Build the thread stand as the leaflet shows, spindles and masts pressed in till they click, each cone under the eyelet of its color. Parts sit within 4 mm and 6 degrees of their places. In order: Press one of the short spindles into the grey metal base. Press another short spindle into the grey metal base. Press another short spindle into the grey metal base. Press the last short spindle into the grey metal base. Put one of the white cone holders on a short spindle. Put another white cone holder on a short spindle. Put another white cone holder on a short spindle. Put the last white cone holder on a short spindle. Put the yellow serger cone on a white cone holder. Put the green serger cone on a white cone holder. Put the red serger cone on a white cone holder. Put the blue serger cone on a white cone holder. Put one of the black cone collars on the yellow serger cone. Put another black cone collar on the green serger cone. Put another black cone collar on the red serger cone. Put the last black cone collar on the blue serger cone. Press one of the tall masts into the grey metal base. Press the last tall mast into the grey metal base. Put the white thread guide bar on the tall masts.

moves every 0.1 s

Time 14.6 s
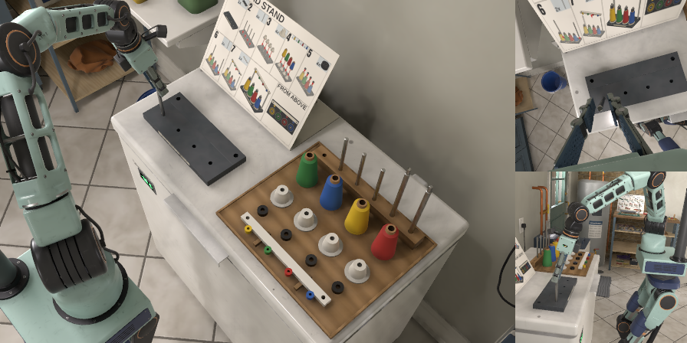C554 R434764511520597516563500422030e394659425

R501454499e500487485
R504455497
R510462496
R525476490
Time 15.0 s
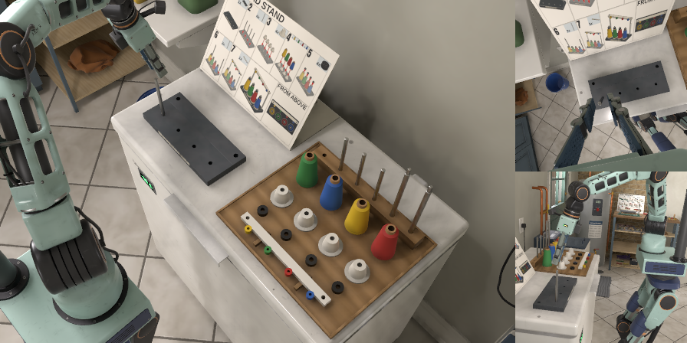C554 R437746509520597517563501422030e396653419

R539487484
R547494480
R550498479500501500504
R550500479
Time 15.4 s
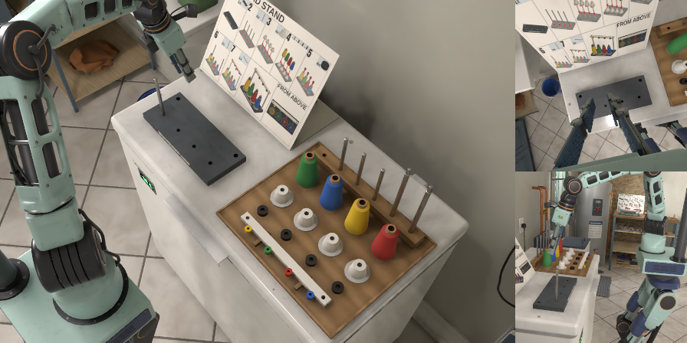C554 R457744500520597517562501422033e404648415

R551499479
R551499478e519497499
R551499478
R550499479
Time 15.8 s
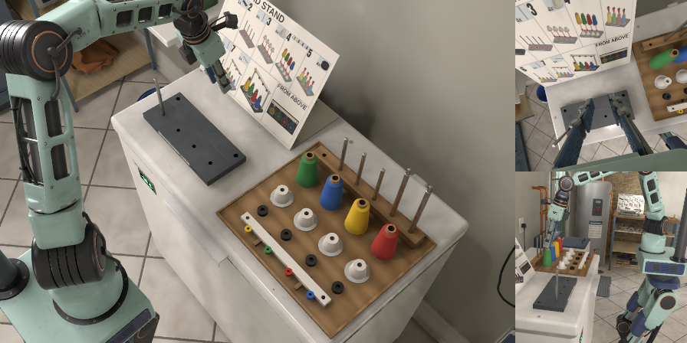C554 R479744491519597517562501422034e414647414

R551499479
R550499479499500499500
R550500479
R550500479
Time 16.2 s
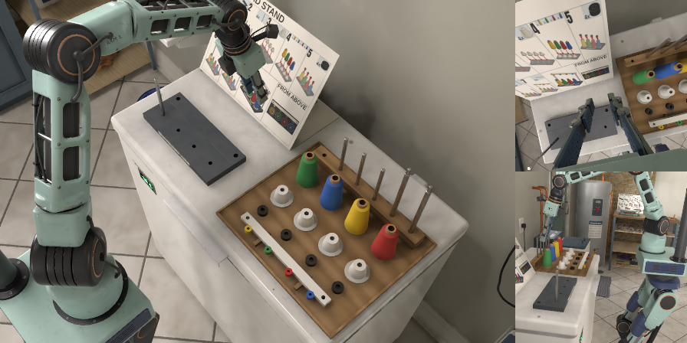C554 R502743482520597516562500422034e425647415

R550499479
R549499479
R551499478e527509504
R551499478
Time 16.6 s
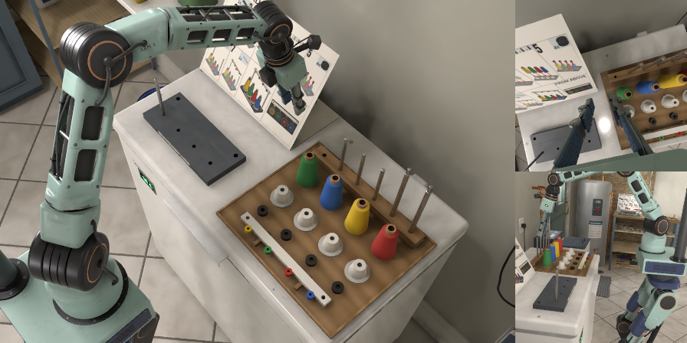C554 R524743472520597516562500422034e437650416

R550500479
R550500479
R549501479
R544505481
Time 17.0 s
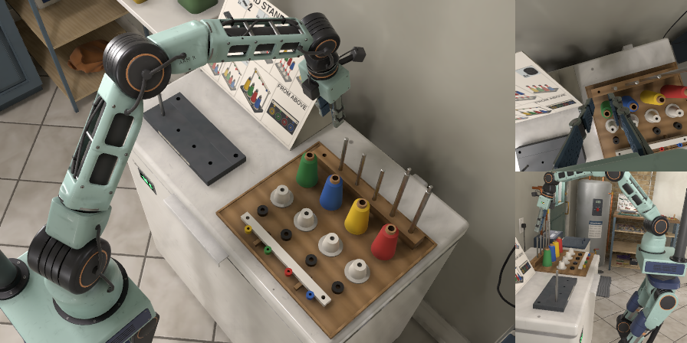C554 R545743463520597516562500422034e452656416

R536511484
R524517490
R512520496
R503514499
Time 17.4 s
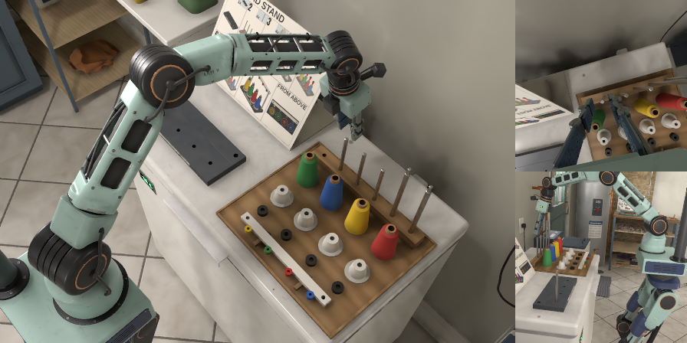C554 R554750459520597516562500422034e461662416

R500508499
hold
R500501501
R500500501
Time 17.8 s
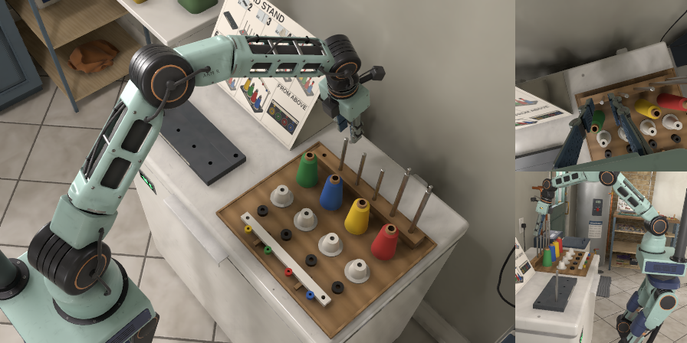C554 R554752459520597516562500422034e461663416

hold
hold
hold
R500507500
R500515500e501506505
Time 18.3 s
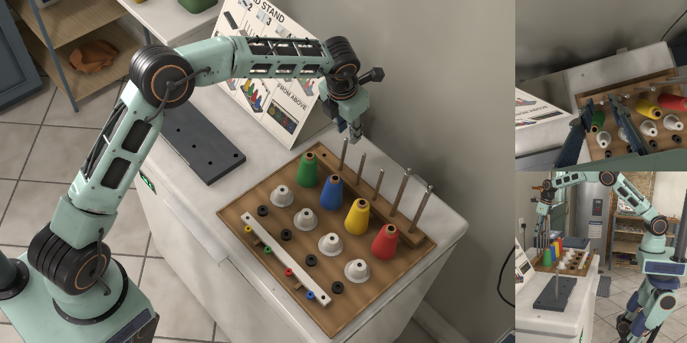C554 R554753459520597516562500422034e461663416

R500523501e503509507
R500528501e504509506
R500530500e505509505
R500528499500500500488e505509505
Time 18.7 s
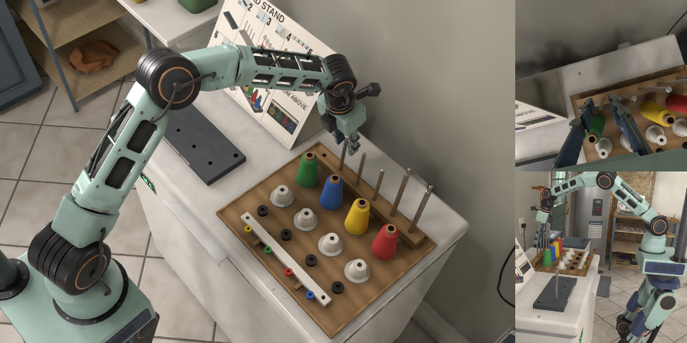C554 R554766459520597516562500422034e463667419

R500520500
R500513500500500500467
R500507500
hold
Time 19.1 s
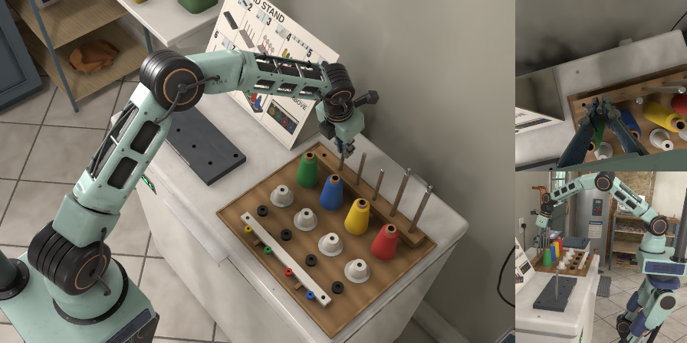C554 R554770459520597516562500422009e464669420

R500502500
hold
hold
R500491500
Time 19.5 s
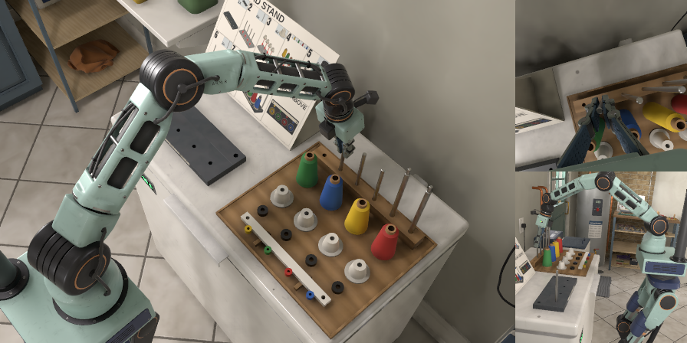C554 R554770459520597516562500422008e464669420

R500479500
R499464500
R496459501
R486465505
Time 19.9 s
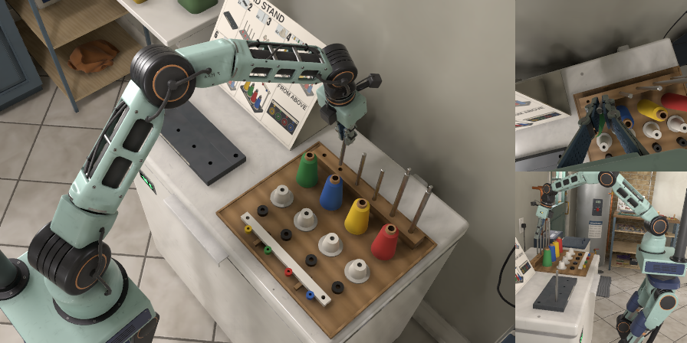C554 R553755460520597516562500422008e461664417

R473477510
R461489514
R452497517
R448501518e463484503
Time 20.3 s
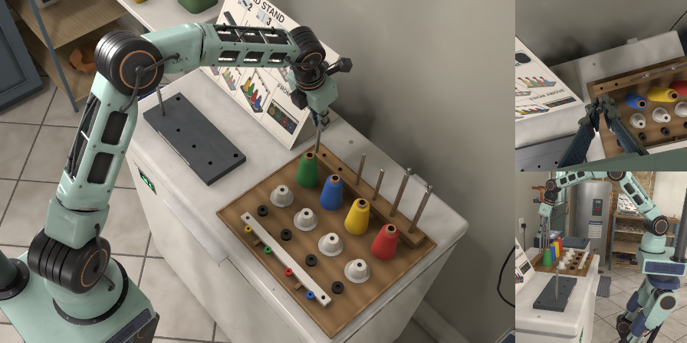C554 R537751465521597516562500422008e449656417

R447502518e463486502
R448502517
R448502518
R447502519
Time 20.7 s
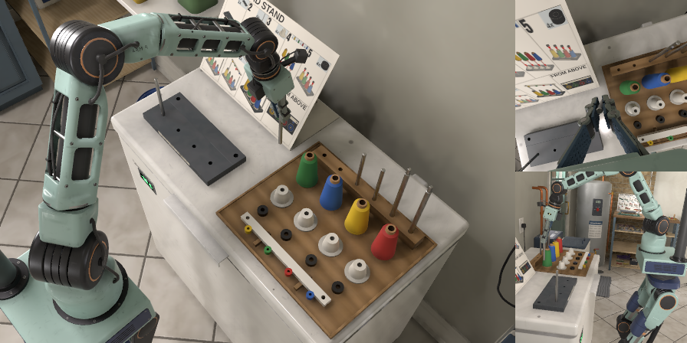C554 R512752474521597516562500422008e433650416

R447502518
R447502518
R448502517
R448503517e471498499
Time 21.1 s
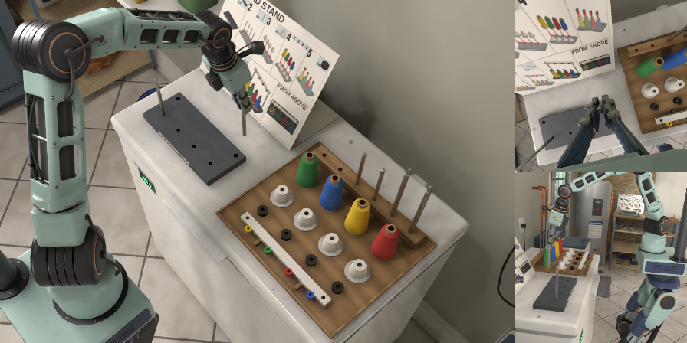C554 R489753482520597516562499422008e421647415

R448502518
R447502518
R448502518
R448502518
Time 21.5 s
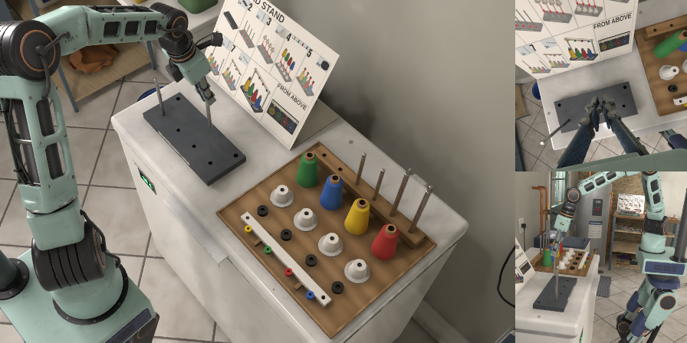C554 R468754489521597516562499422008e409647414

R449503518
R454508516
R460514514
R475519509
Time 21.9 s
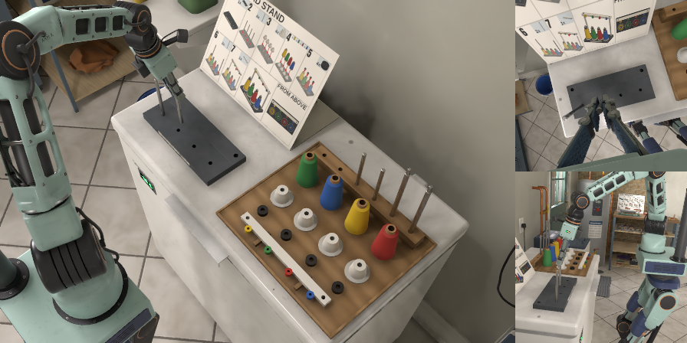C554 R447758496521597515562499422008e399649415

R489521504
R497515501
R499508500
hold
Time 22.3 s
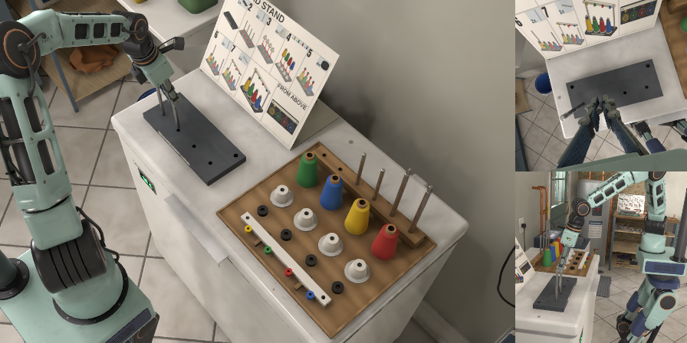C554 R445764497520597515562499422008e398652418

R501501500
hold
R500500500
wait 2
R500501499
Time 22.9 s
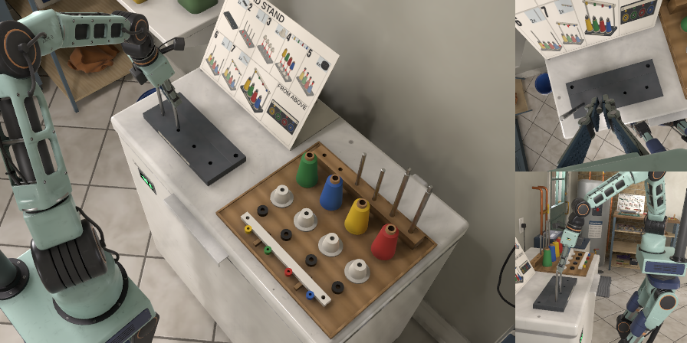C554 R445764497520597515562499422008e398652418

R499503499
R499504499
R499505500e496504503
R500506500
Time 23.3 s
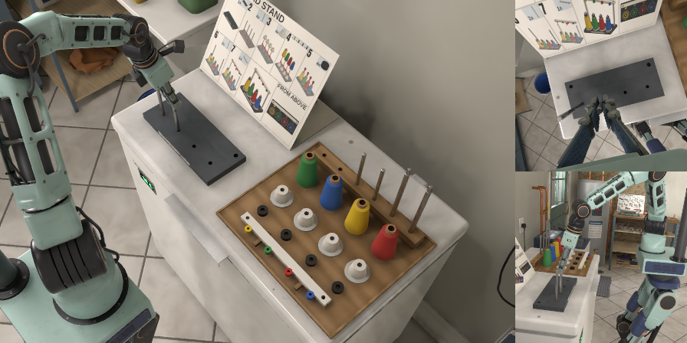C554 R445766496520597515562499422008e397652419

R500506500
R501507500
R500509500
R500510500
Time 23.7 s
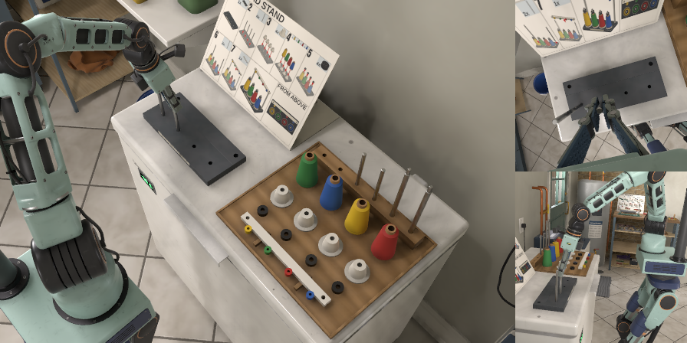C554 R445770496520597515562499422008e397654420

R500510500
R500509500
R499511500
R499511500
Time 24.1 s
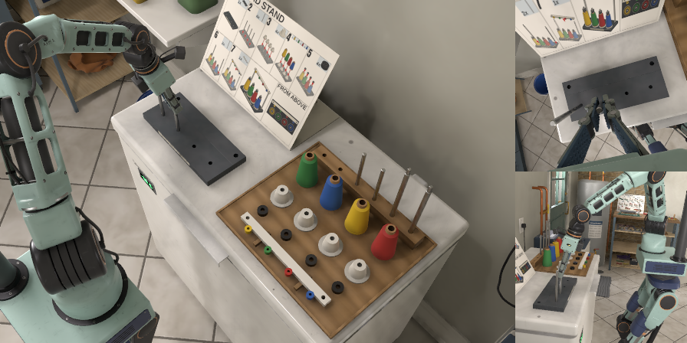C554 R445771496520597516562500422008e397654421

hold
hold
hold
R499505500
R499501500
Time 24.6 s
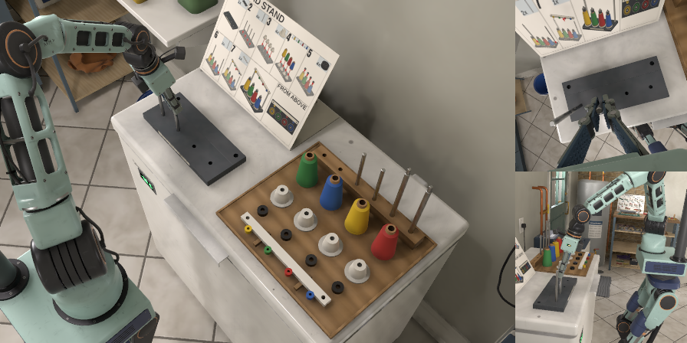C554 R445771496521597516562500422008e397654421

R500499500
R500497500
hold
hold
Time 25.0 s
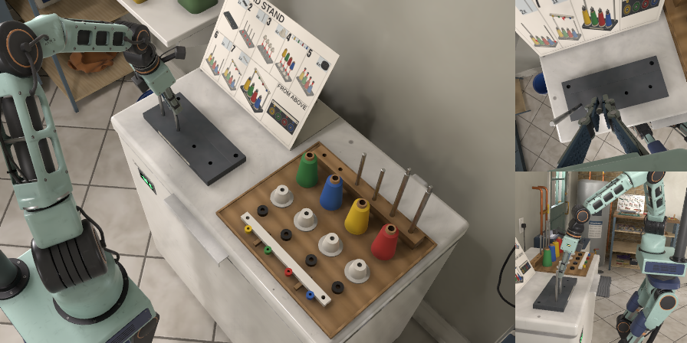C554 R445771496520597515562499422008e397654421

R500498500500500500521
R500500500
hold
R499500500
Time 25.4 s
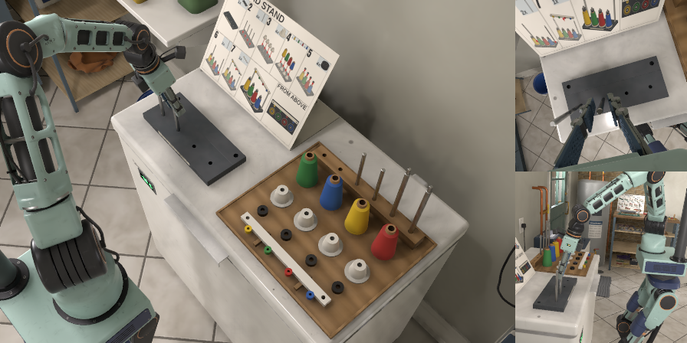C554 R445771497520597515562499422030e397654421

R499491500
R500479500
R500464499
R501455499
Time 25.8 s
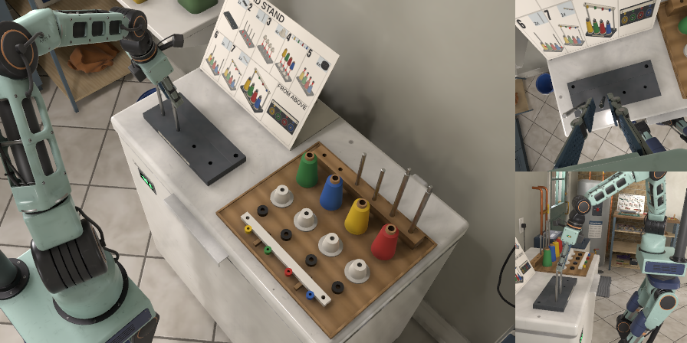C554 R445759496520597516562500422030e398651417

R503455498
R509462497
R522473491
R536484485e512493493
